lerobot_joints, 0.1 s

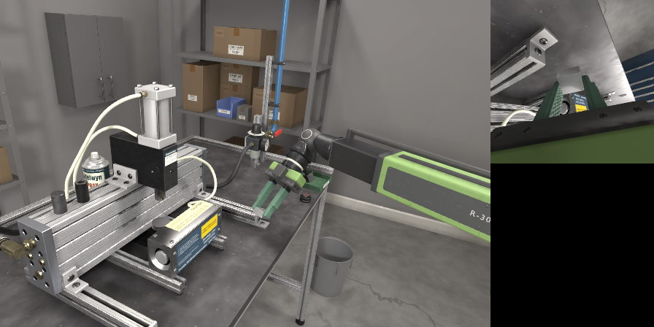R joints 25 123 45 -92 -92, 703 -106 80, 28 66 -70, -92 39 0, 36. Torso joints 620. Camera 392 679 574, 40 -83 -39, -89 -45 6
{"j1.pos": 25.2, "j2.pos": 123.5, "j3.pos": 45.4, "j4.pos": -91.7, "j5.pos": -91.6, "grip.pos": 33, "t1.pos": 619.8}

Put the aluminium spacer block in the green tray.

{"j1.pos": 30.2, "j2.pos": 153.5, "j3.pos": 49.7, "j4.pos": -94.3, "j5.pos": -93.1, "grip.pos": 23, "t1.pos": 619.8}
